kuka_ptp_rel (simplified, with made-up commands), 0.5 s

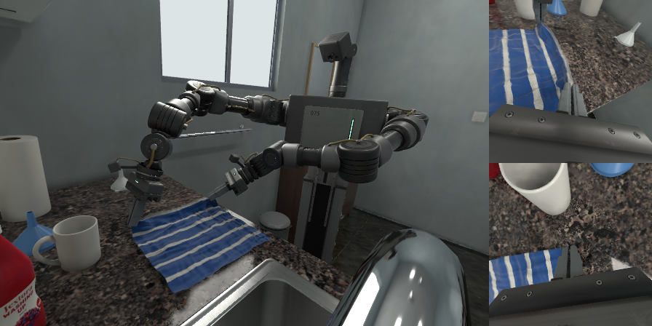R joints 101 31 -119 61 -58 3 -40, 729 -393 48, 36 -10 -93, -28 -96 0, 3. L joints 78 -18 -98 83 -33 -49 -65, 485 -305 49, 55 -63 -55, -75 -66 0, 2. Torso joints 743. Camera 1088 99 396, -86 -41 -29, -45 89 7

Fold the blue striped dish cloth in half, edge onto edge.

R: PTP_REL {A1 5.16, A2 -7.34, A3 -0.19, A4 -1.09, A5 -2.64, A6 1.83, A7 3.40}
R: GRIP(0.0)
L: PTP_REL {A1 4.34, A2 7.36, A3 12.57, A4 9.85, A5 -22.72, A6 1.32, A7 12.78}
L: GRIP(0.6)
